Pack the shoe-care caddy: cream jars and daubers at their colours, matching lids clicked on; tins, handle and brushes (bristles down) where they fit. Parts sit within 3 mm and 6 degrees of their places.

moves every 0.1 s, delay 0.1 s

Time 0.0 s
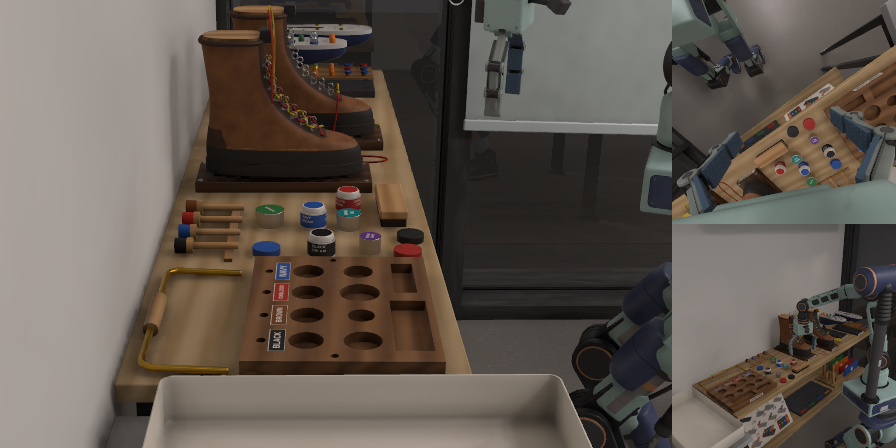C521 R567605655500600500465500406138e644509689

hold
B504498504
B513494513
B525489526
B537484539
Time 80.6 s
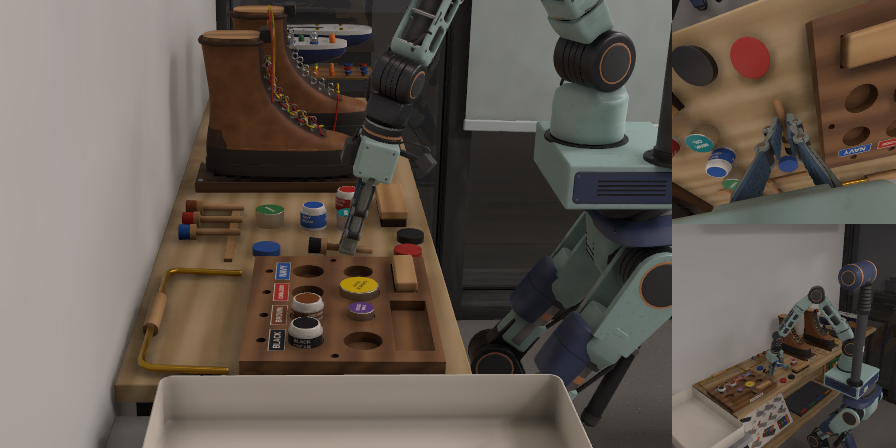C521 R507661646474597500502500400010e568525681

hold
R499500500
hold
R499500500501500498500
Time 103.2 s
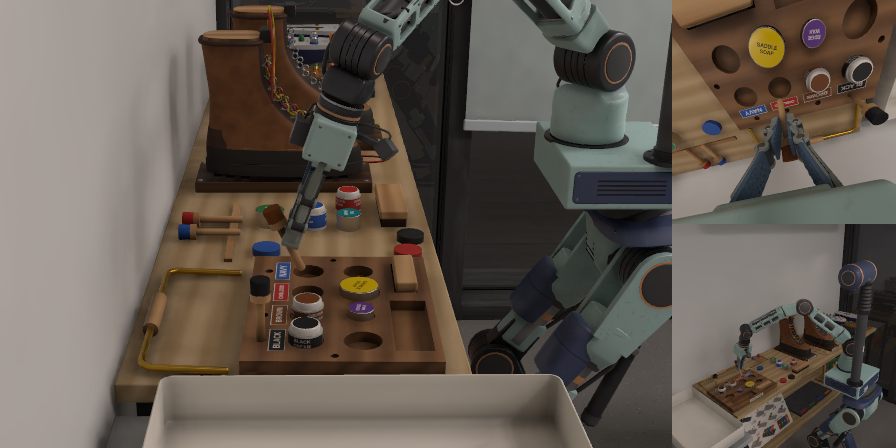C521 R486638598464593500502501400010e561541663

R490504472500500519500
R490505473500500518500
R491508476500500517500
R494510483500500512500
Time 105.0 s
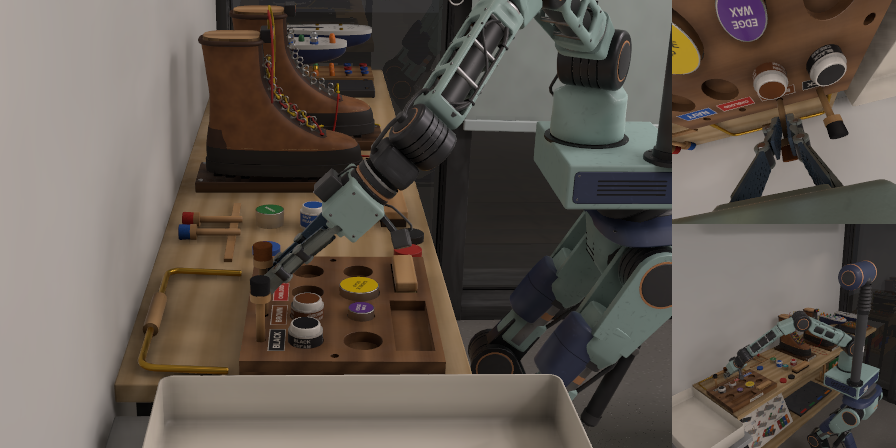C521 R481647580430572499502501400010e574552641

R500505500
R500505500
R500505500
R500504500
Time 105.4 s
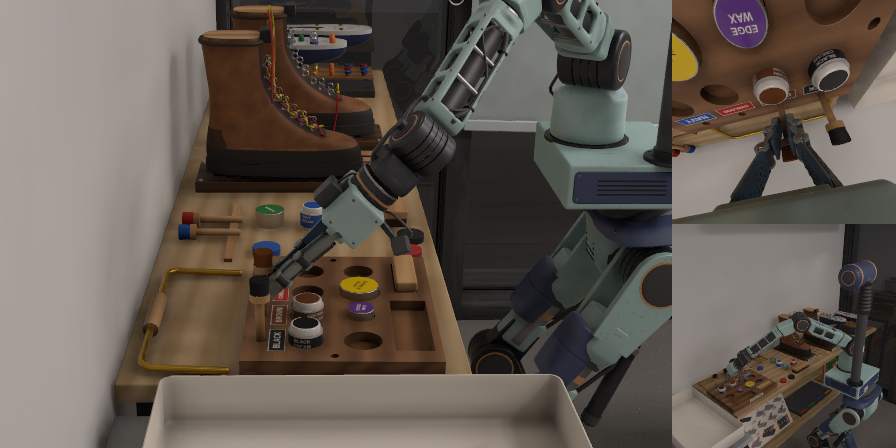C521 R481649580430572499502501400010e574554641

R500504500
R499504500
hold
hold
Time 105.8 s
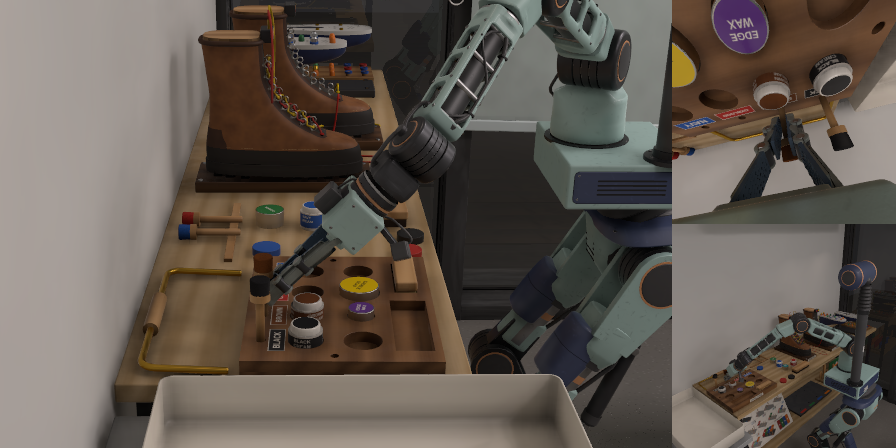C521 R480651579430572499502501400010e574555640

hold
R500501501500500500522
R501499501
R504494500
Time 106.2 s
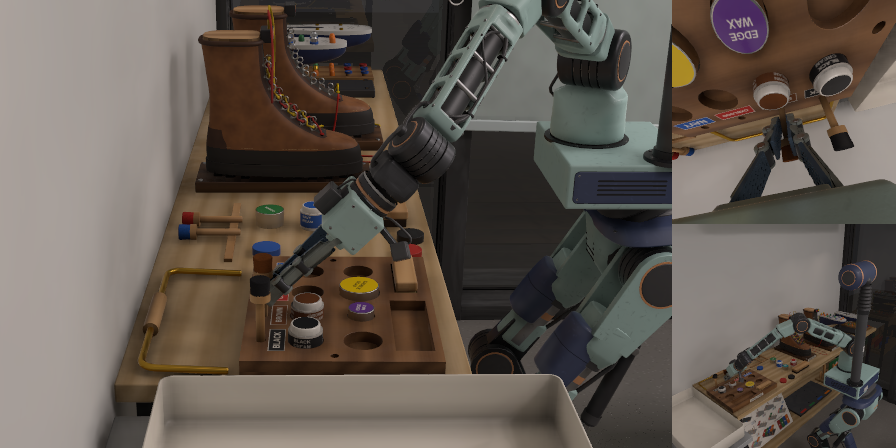C521 R480651580430572499502501400013e574555640

R510490499
R521484500e511483505
R529481503500500500493e515477508
R523486516500500498500
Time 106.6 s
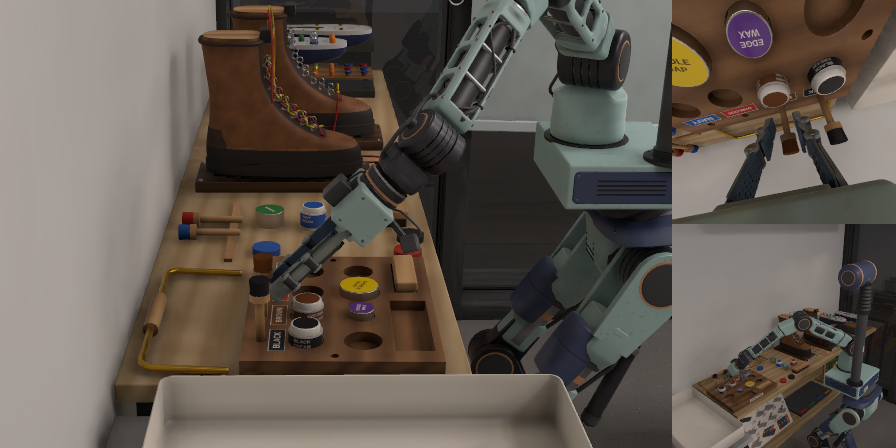C521 R485647580430572499502501400032e577550641

R510495531500500495500
R494500542500500492500
R485501546501500491500
R481501547501500491500
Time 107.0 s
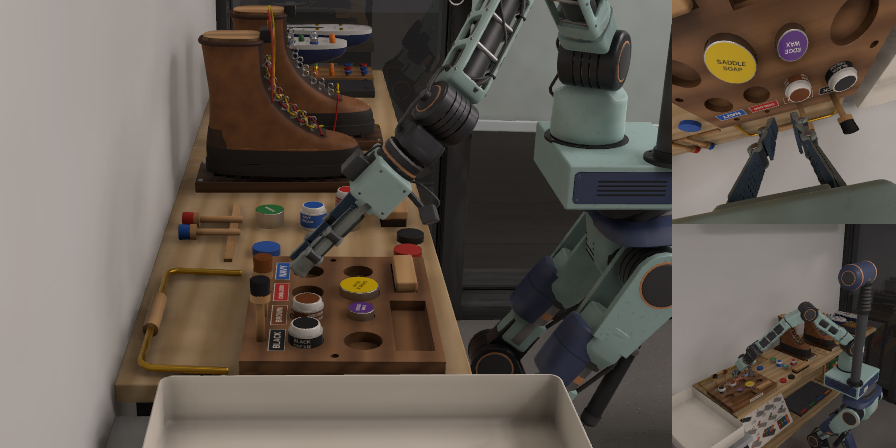C521 R490644592435576499502500400025e578539650

R480501548500500492500
R480500547500500492500
R480500547501500491500
R479500547500500491500
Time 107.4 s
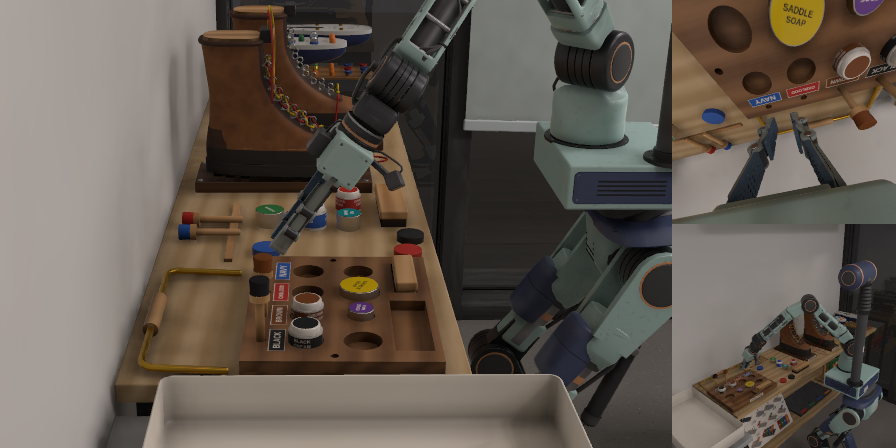C521 R482644613445583499503500400025e570533664

R479501546500500492500
R479500548500500492500
R479500547500500492500
R478500547501500492500
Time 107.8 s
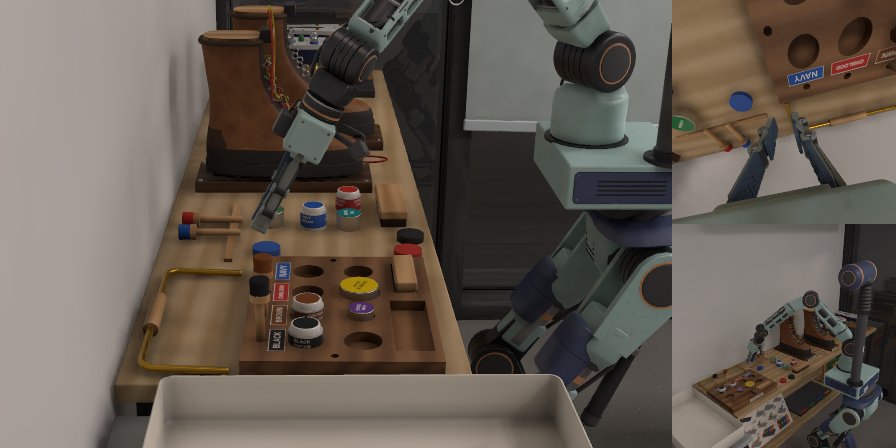C521 R473644633456590499503500400025e560531679

R479502547501500492500
R479503547500499492500e479510535
R479503548500499492500e479513535
R478504547500500492500
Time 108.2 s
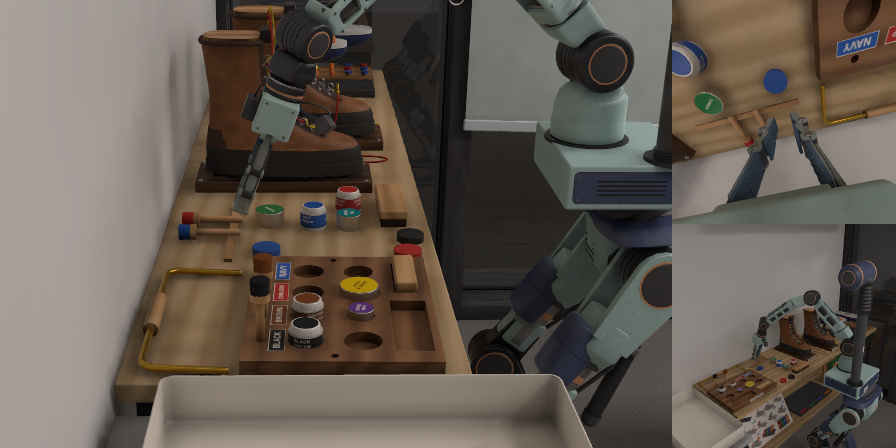C521 R463644654467594499504500400025e552534694

R479506546500500492500
R481509542500500493500
R483511538501500494500
R489512525501500496500
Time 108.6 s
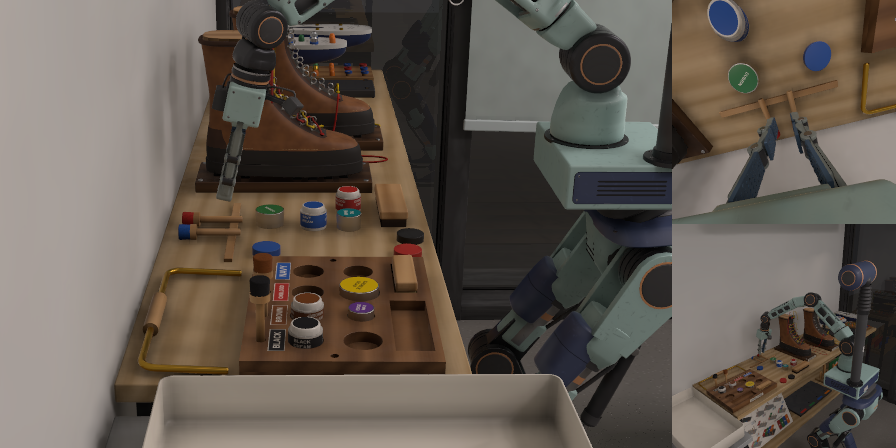C521 R454647674479598499504500400025e543542706

R494511514500500498500
R497507505
hold
R500500500
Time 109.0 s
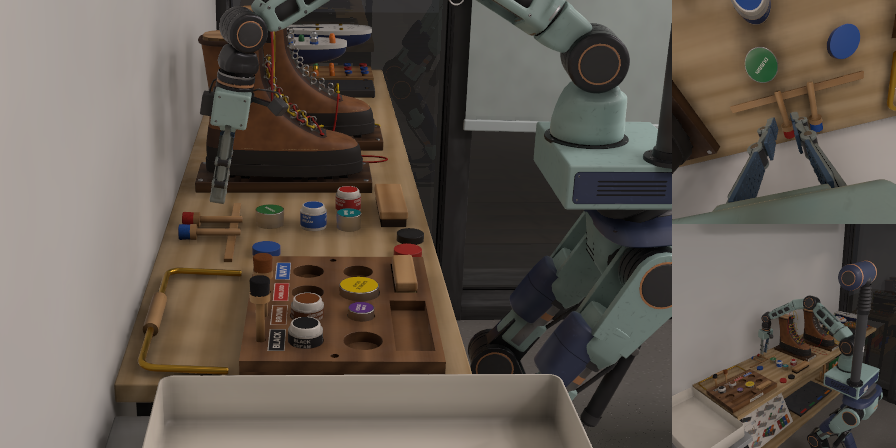C521 R451651682483599499504500400025e539548709

hold
hold
hold
R500505500
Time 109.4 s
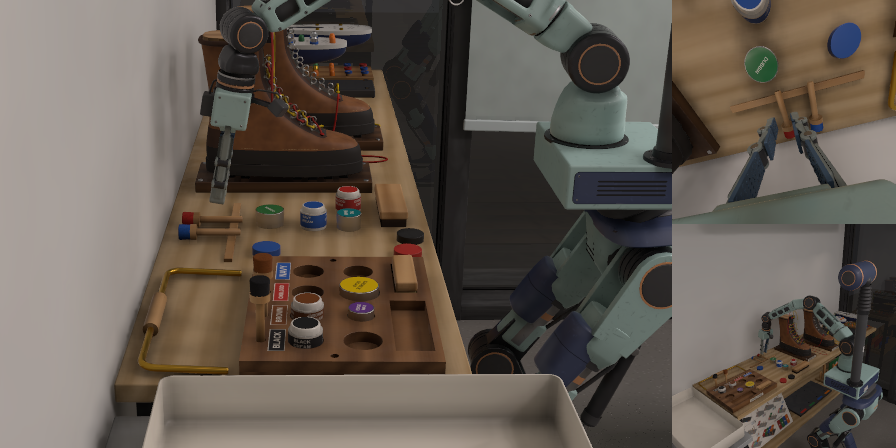C521 R451651682483599499504500400025e539548709

R500511500
R500518500
R500522499
R500520499
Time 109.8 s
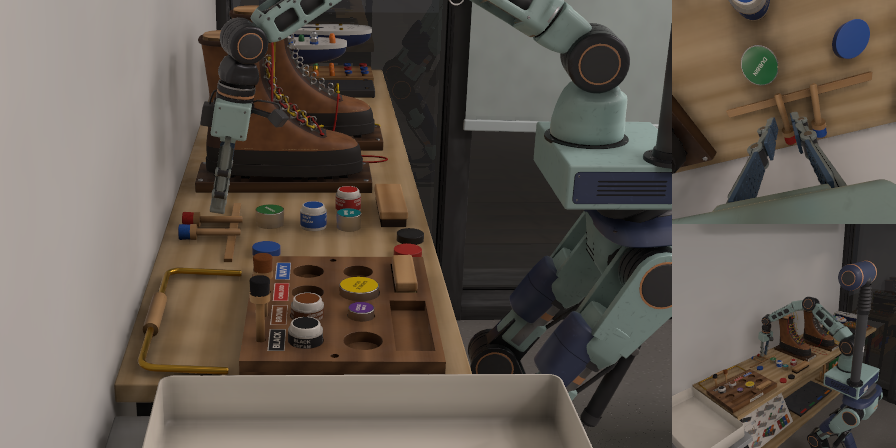C521 R451657682483599499504500400025e538550709

R500513500
R500505500
hold
R500500500
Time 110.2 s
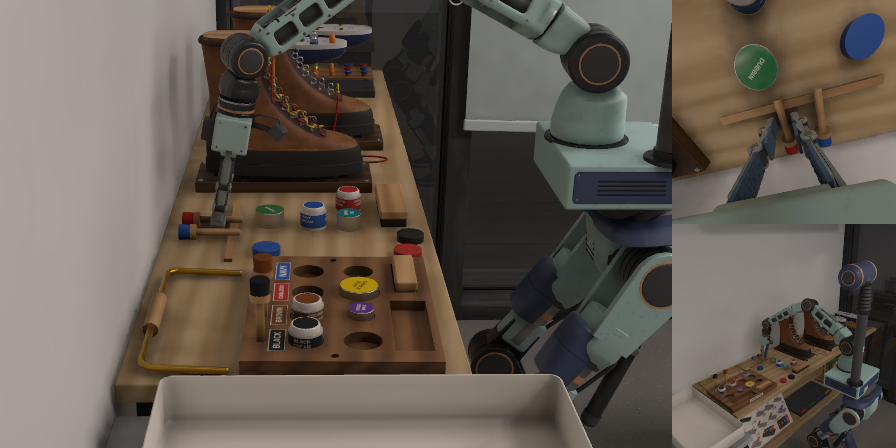C521 R451662682483599499504500400025e536552708

R500500500500500500474
hold
hold
hold
hold
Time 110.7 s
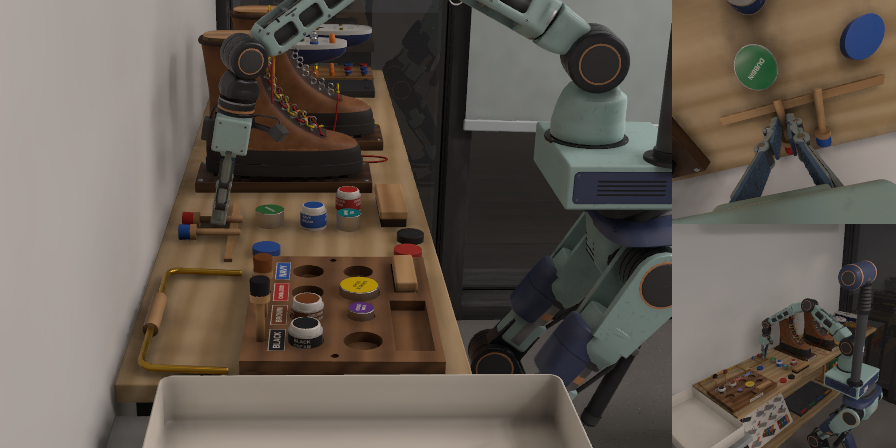C521 R451662682483599499504500400011e536552708

hold
hold
hold
R500494500
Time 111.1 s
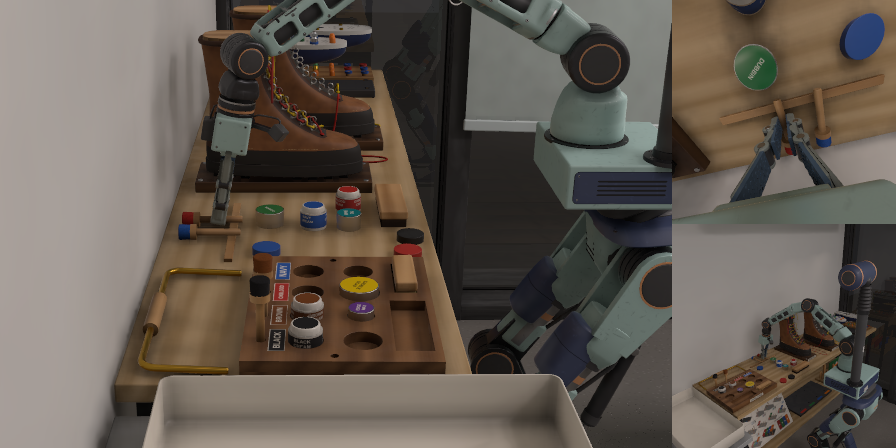C521 R451662682483599499504500400010e536552708

R501487500
R508479496
R516476490500500501500
R528480481
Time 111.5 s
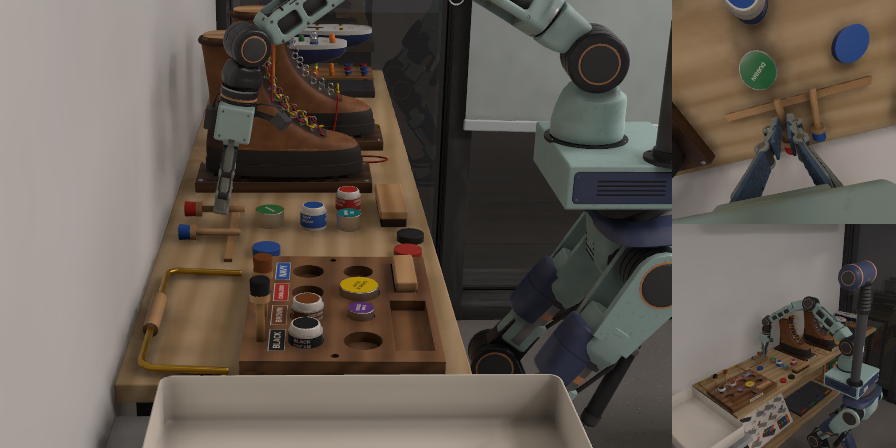C521 R453656680482598499504500400010e538549708

R538488476500501501500
R542494473500501502500e524472490
R543497473
R542499474500500501500
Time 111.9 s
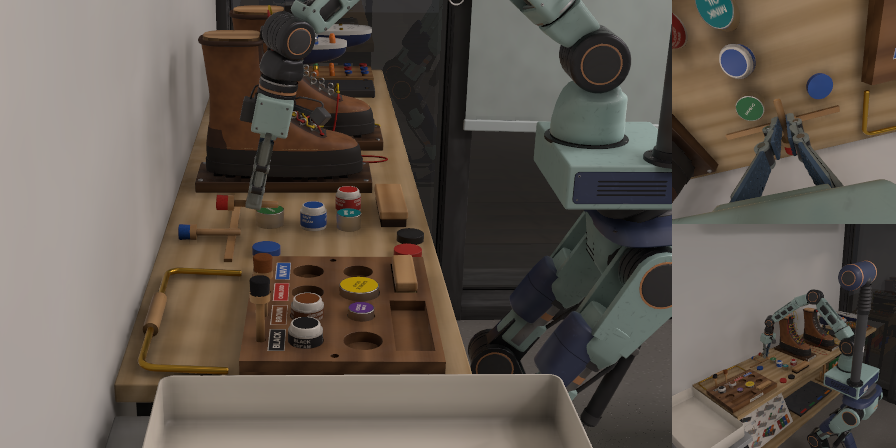C521 R470651670479598499503500400010e549536704

R542500474500500501500
R540501475500500501500
R539502475500500501500
R537504477500501501500
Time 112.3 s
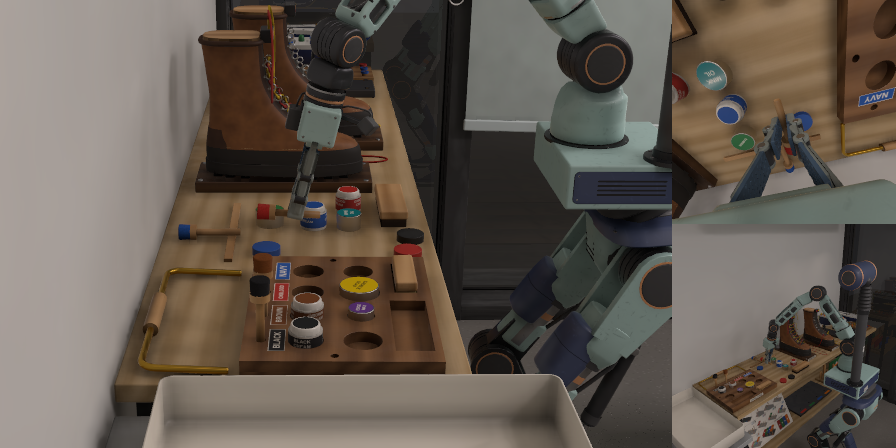C521 R488651659477597499503500400010e559527698

R534506479500501501500
R530510481500500501500
R527512482
R521517487500500500500
